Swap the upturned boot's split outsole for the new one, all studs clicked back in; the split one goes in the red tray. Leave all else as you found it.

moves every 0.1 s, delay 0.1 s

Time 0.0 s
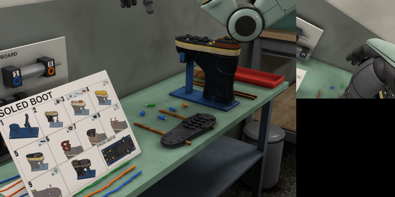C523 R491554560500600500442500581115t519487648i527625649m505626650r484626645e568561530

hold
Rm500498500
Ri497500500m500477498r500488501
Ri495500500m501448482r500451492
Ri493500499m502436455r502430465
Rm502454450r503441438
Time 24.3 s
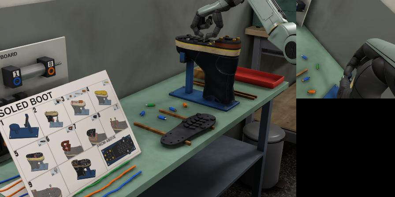C523 R555597630489599503407489534001t523541629i524568631m508554576r486552568e626590559

R501525454498507500500
R501531457498506500500
R501537462499506500500
R501542467499506500500
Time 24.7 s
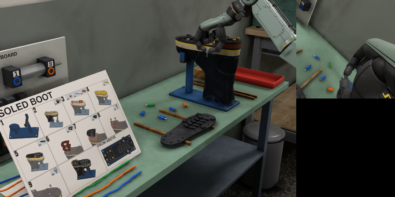C523 R555610607489599503411489545001t523541629i524568631m508554576r486552568e637599534

R501544472499506500500
R501547476500506500500
R501549478500506501500
R501549479500506501500
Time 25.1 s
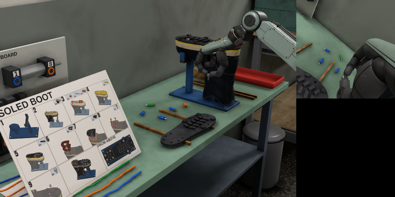C523 R556630595490599504416490553001t523541629i524568631m508554576r486552568e647601520

R501548479500506501500
R500547480500505500500
R500542483500505500500
R500534487500504501500
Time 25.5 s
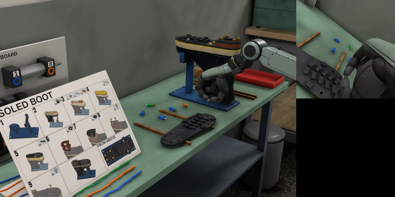C523 R556649588490599504420489559001t523541629i524568631m508554576r486552568e653600514

R500523493
R501513497
R501506499t502520488i504482488
R500501500t502516491i503486491m500500499r500501499
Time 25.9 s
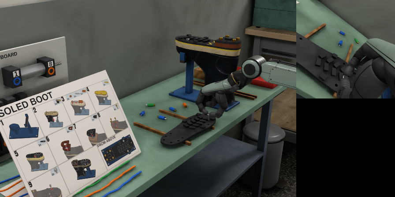C523 R556660584489599505423489562001t523541629i524568631m508554576r486552568e656600513

Rt501512494i502490494m500500498r500501498
Rt501511494m500500499r500500499
R500501500
R500503500499500499500m500500501r500500501
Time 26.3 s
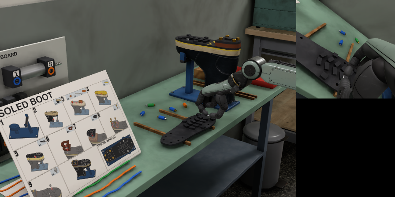C523 R556660584489599505423489562001t523541629i524568631m508554574r486552566e656600513

R500505500498501498500
R499507500
R499508500
R500508500
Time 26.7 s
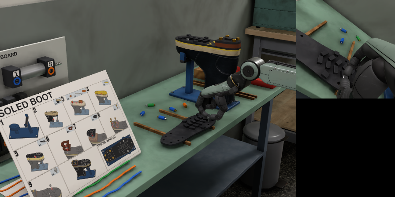C523 R556663584491600503423491563001t523541629i524568631m508554575r486552567e655600514

R500507500
R500506500
R500504500
hold
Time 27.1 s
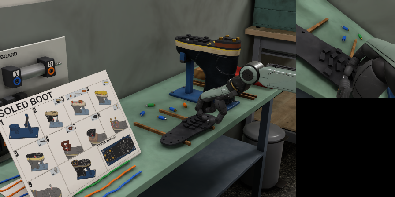C523 R556666584491600503423491563001t523541629i524568631m508554575r486552567e654600514

hold
Rt501510495i502491495
R500499500t500505498i501496498
Rt500499500i499500500
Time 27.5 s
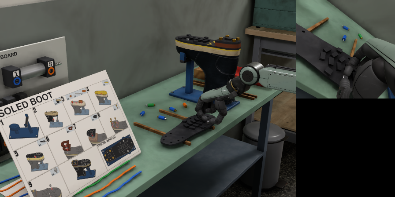C523 R556666584491600503423491563001t523541629i525568631m508554575r486552567e654600514

Ri500501500
hold
R500499500t500497500i500504500m500499503r500499503
R500494500t500495500i499507500m500499507r500497507
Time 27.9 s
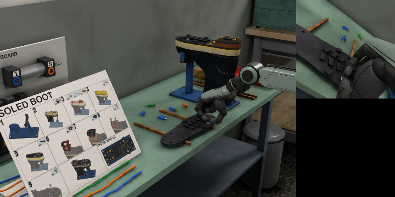C523 R556666584491600503423491563002t523540629i525569631m508554575r486552567e654600514

R500488501r500497508
R499478505500501500500t499498500m500500507r500498508
R498470510500502500500m500500507r500499506
R496463520500504500500i500501499m500499506
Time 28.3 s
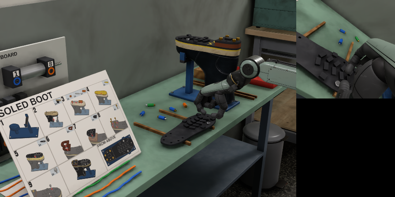C523 R556659585491600503424491564009t522536629i524575631m508553584r486549577e654600514

R495460528500507499500i500500499m500499504
R494459531501508499500t500501500
R494459531501508499500
R494458532500507499500
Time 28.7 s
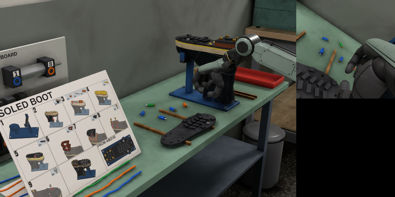C523 R554641597492600505430491571008t522537629i524576630m508552589r486548579e648601519

R494458532500507500500
R494459532501508499500
R494460532501508499500
R493460534501508500500
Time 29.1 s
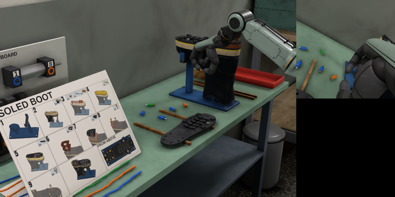C523 R551623611493600506439491579008t522537629i524576630m508552589r486548579e637599530

R493462535500508500500
R493464537500508499500
R492467540501508499500
R491472543501508499500
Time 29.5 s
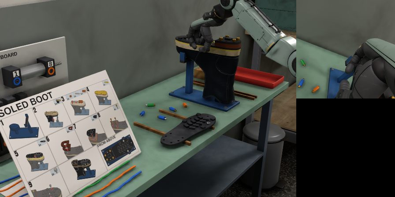C523 R548606627494600507449491586008t522537629i524576630m508552589r486548579e624594544

R491478546501508499500
R491487548501508500500
R491496549501508500500
R492504542501506500500
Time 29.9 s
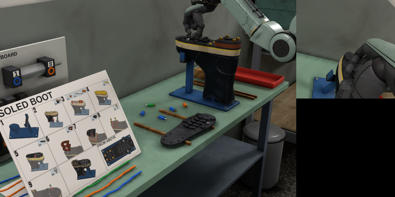C523 R544598648496600508460491591008t522537629i524576630m508552589r486548579e613586559

R493509532501504500500
R497514518502503500500
R499516506
R500516499501500501500
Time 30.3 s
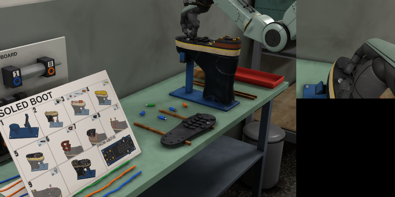C523 R542603660497600509466491593008t522537629i524576630m508552589r486548579e609579567

R500512499
R500507500
hold
hold
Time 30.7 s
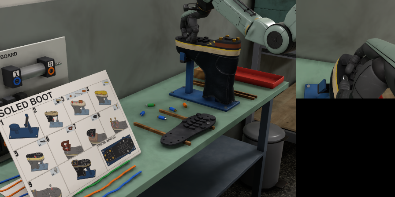C523 R541606660496600509466490593007t522537629i524576630m508552589r486548579e610581566

Rt500499500
Rt500501500i500499500
Rt500504500i501495500
hold
Ri500495500
Rt499498500i500495500
Ri500495500
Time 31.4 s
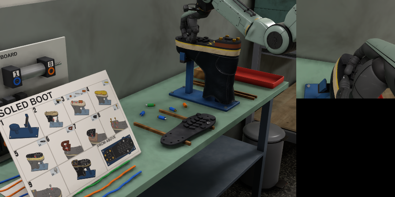C523 R541607660496600509466490593002t523540629i524571630m508552589r486548579e610581565

Rt500502499i501497499
Rt501511495i502491494m500500497r500500498
Rt502519490i504485489m500500496r500500496
Rt502520489i504483488
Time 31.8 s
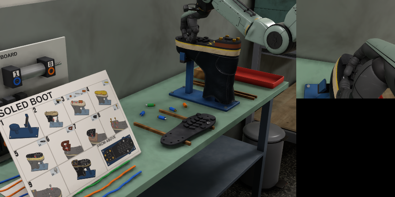C523 R541607660496600509466490593001t523540628i525568630m508552589r486548579e610581565

R501500500t502521489i504480488m500500496r500500496
R501496500m500500496r500500497
R501491500m500500496r500500497
R500485500t502521488i504480487m500500496r500501497
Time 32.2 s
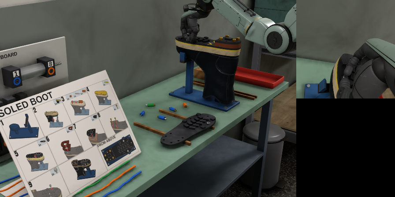C523 R541606660496600509466490593000t523541629i525568631m508552583r486548574e610581565

R499479500
R500481499t502520488i503482487m500500496r500501497
R500487500t502518490i503484489r500501497
R500494500t502513493i502487492m500501497r500501497
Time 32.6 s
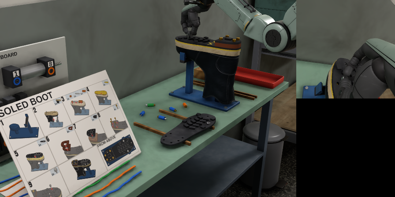C523 R542599660496599510466490593000t522541629i525568631m508552579r486549570e609579567

Rt502509495i500491494m500501498r500501498
Rm500502498r500502498
Rt502510495m500501499
hold
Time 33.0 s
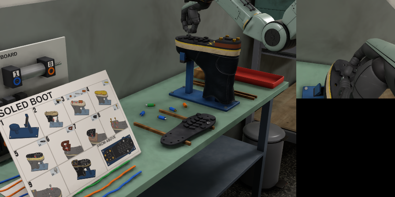C523 R542598660496600509465490593001t522541629i524568631m508554575r486551567e608579567

R499500495500499500500
R499501488500498500500
R500503477500496500500
R500507467500494500500
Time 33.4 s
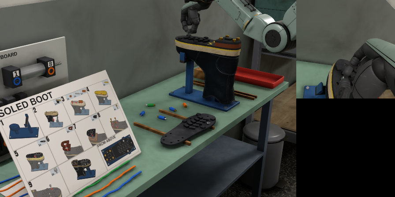C523 R541598657496599509464490593001t522541629i524568631m508554575r486552566e609580566

R500516460499492500500t502511495i502490494m500500501r500500501
R499524457499491500500t502513493i503488492
R499531458499491500500t502515492i503486491
R499535460499490500500t502517491i503484490
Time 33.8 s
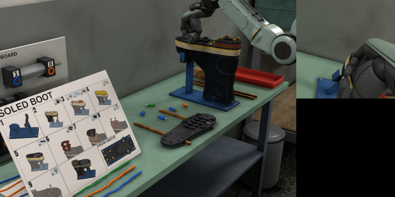C523 R541604641495600509454490588001t523541629i525568631m508554576r486552567e615588555

R500538463499490500500t503519489i502482488
R500539464499491500500t503516492i501486491m500500499
R500541466499491500500t502511494i502490494m500501498r500500499
R499542468499491501500t502510495i501491495m500500499
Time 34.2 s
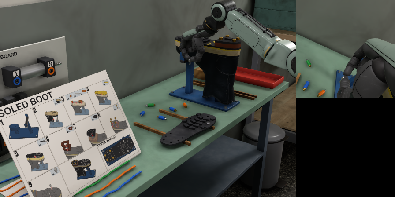C523 R541621624494600507442491581001t523541629i525568631m508554576r486552567e624595542

R499543468499491501500
R500542468499491500500t502511495i501490494
R500542468500492500500m500500501r500500501
R500542470500492501500t502510495i502491495
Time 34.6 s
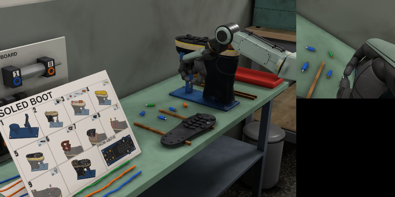C523 R541642608493600505430492571001t523541629i524568631m508554575r486552566e635599530

R500538473499492501500t502511494i502490494
R500531479499494500500t502513493i503488493
R500522488500497500500t502515492i503486492
R500515495i502487492
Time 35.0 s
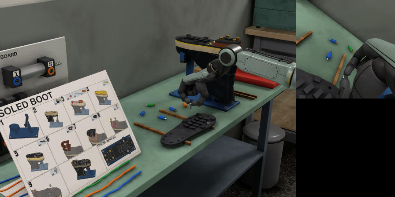C523 R541656598493600504424492564001t523541629i525568631m508554575r486552567e638600526

R500507499t501510495i497491494m500500499r500500499
Ri496491494
R500500500t503510495i500491494
Ri502491495m500500501
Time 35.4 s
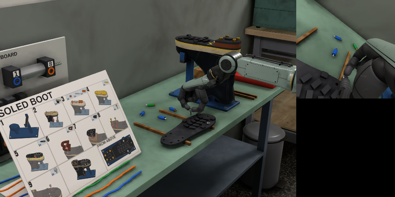C523 R541660596492600504423491563001t522541629i524568631m508554575r486552567e639600526

R500500500500499500500
R500503500
R500506500
R500508499
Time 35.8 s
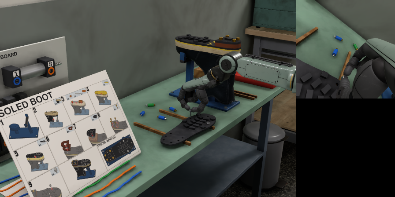C523 R541661596492600504422491563001t524541629i525568631m508554576r486552566e639600526

R500508499
R500508500
R500507500
R500506500
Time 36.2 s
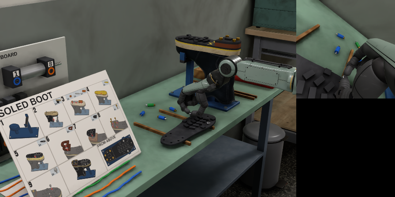C523 R541664596492600504422491563001t524541629i525568631m508554576r486552566e639600526

R500505500
hold
hold
R500500500
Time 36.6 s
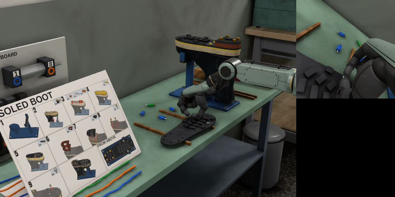C523 R541666596492600504422491563001t524541629i525568631m508554576r486552566e639600526

hold
Rt501507496i501493496r500500501
R500499500t500503499i500498499r500500501
Rt500499500i500501500r500500499
R500499500r500500499
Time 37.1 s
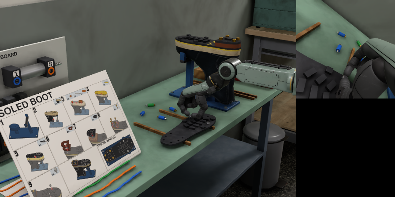C523 R541666596492600504422491563001t523541629i525568631m508554576r486552567e639600526

Rt500498500
Rt499497500i499505500m500499505r500498504
R500499500t499495500i499507500m500499507r500496507
R500495500t499497500m500500507r500497509
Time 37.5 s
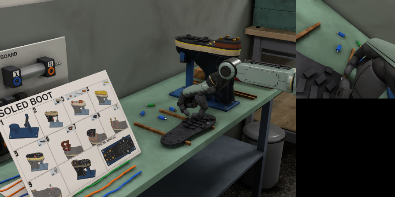C523 R541666596492600504422491563005t523539629i524571631m508554578r486551568e639600526

R500489500500499500500m500500507r500498508
R498479500500496500500t500501500m500499506r500500506
R495472501500492500500m500499505r500500504
R490471501500487500500
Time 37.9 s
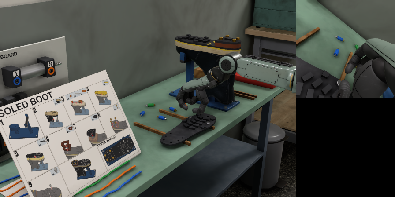C523 R540659596492600504420491559008t522537629i524576631m508553587r486548578e639600526

R488474502501484500500
R487475503501482500500
R487475502501482499500
R487475502501482499500
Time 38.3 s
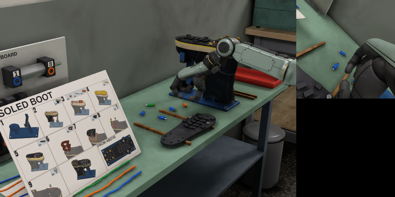C523 R535647597491600504408491537008t523537629i524576631m508552589r486548579e635599531

R487476502500482500500
R487475502500482500500
R487475502501482499500
R487475502501482499500
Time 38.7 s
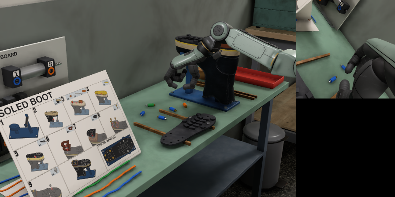C523 R529636598491600503401491510008t523537629i524576631m508552589r486548579e627596538

R487475502500482500500
R487475502500482500500
R487475502500482499500
R487475502500482499500
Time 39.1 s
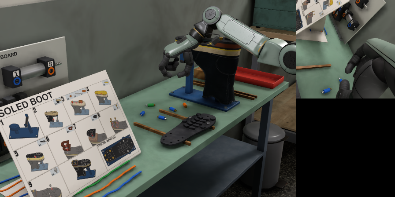C523 R523626598491600502402492482008t523537629i524576631m508552589r486548579e618591548

R486475502501483499500
R486475502501483499500
R487475501501482500500
R487475501500482500500
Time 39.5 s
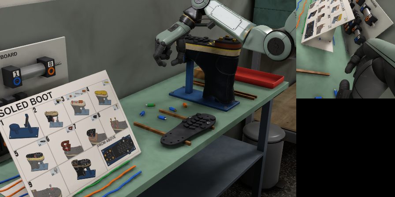C523 R516613599492600501412493453008t523537629i524576631m508552589r486548579e605581560

R487475502500482499500
R486475502501482499500
R486475502501482500500
R487475502501482500500
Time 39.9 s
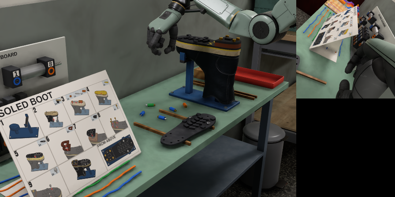C523 R510602600492600500428495431008t523537629i524576631m508552589r486548579e594569568

R488476502501483499500
R489478501501485499500
R491481501500487500500
R493487501500491500500
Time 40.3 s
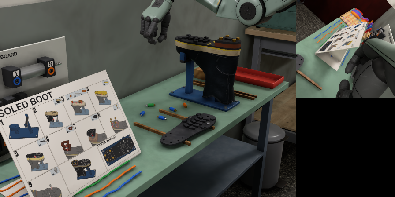C523 R506594600493600500445496417008t523537629i524576631m508552589r486548579e587559573

R496492501500495500500
hold
R500499500
hold
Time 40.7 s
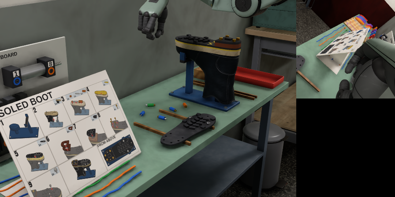C523 R505591601493600499451496413008t523537629i524576631m508552589r486548579e583552575

hold
hold
B498500494
B494500484
B490500472
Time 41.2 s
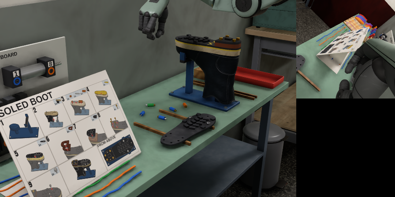C523 R506591602493600500449496414008t523537629i524576631m508552589r486548579e583553575

R503499500 B487500462
B484501454
R501499501 B481501447
B479501442
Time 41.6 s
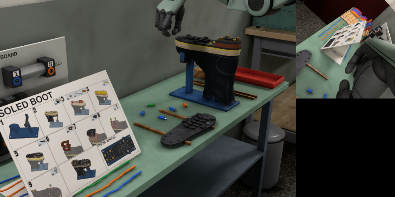C523 R523591615493600500439496421008t523537629i524576631m508552589r486548579e595553579

B479501440
R501500499 B479501439
R501500500 B479501441
B480501444
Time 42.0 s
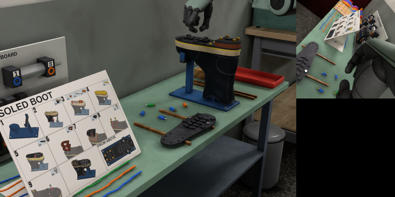C523 R555591632493600502424496435008t523537629i524576631m508552589r486548579e620553582

B482501450
B485501458
B488501468
R498501500 B492500478
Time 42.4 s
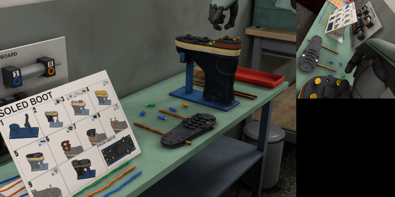C523 R575590638493600503417496445008t523537629i524576631m508552589r486548579e632553581

B496500489
R498500500
R498500500
hold
